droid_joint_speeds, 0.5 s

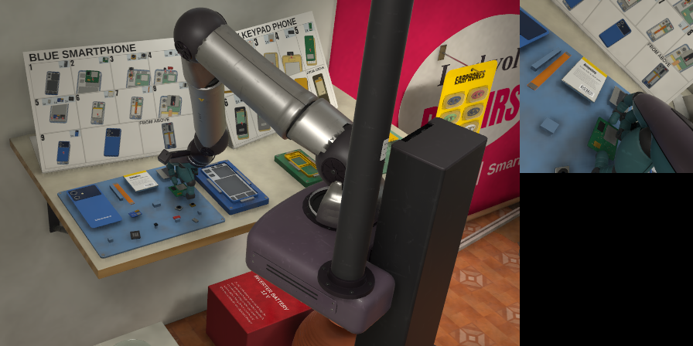R joints -7 68 -26 97 152 23 -128, 594 -119 5, 1 -1 -100, 96 -29 1, 25, tips 16 19 107, 16 75 108, 6 44 72, -10 40 64, -21 39 57. Torso joints 856. Base. Camera -525 971 1042, 53 -66 -53, -75 -66 7

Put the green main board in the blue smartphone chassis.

[0.13, -0.17, 0.03, 0.06, -0.21, -0.02, 0.04, 0.89, 0.001, 0.004, -0.001, 0.000, 0.000, 0.000, 0.000, 0.000, -0.008, 0.000, 0.000, -0.008, -0.001, 0.002, -0.004, 0.000, 0.000, 0.000, 0.000]
